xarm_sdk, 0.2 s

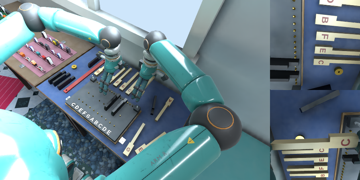R 555 -110 92, -1 0 -100, -100 -2 1, 126, tips 0 -83 140, 12 81 143, -12 80 142. L 508 27 79, 5 1 -100, 100 4 5, 126, tips 0 88 137, 12 -87 138, -12 -88 138. Base. Camera 188 -275 619, 50 29 -82, 59 -81 7
right.set_servo_cartesian([555.4, -110.2, 92.3, 179.6, 0.3, -88.6])
right.set_gripper_position(850)
right.move_thumb(0.0, -83.5, 140.2)
right.move_index(11.5, 80.6, 142.9)
right.move_middle(-11.5, 80.2, 142.5)
left.set_servo_cartesian([508.3, 27.1, 78.8, 177.0, -0.3, 92.1])
left.set_gripper_position(850)
left.move_thumb(0.0, 88.4, 137.4)
left.move_index(11.5, -87.4, 138.1)
left.move_middle(-11.5, -87.5, 137.9)
base.move(0.0, 0.0, 0.0)

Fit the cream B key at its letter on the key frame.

right.set_servo_cartesian([496.1, -89.0, 97.8, 179.2, 0.0, -88.6])
right.move_thumb(0.0, -69.6, 146.4)
right.move_index(11.5, 67.2, 148.2)
right.move_middle(-11.5, 71.7, 146.0)
left.set_servo_cartesian([552.3, 53.9, 57.2, 179.0, -0.2, 89.4])
left.move_thumb(0.0, 90.3, 136.2)
left.move_index(11.5, -88.4, 137.2)
left.move_middle(-11.5, -88.6, 137.1)
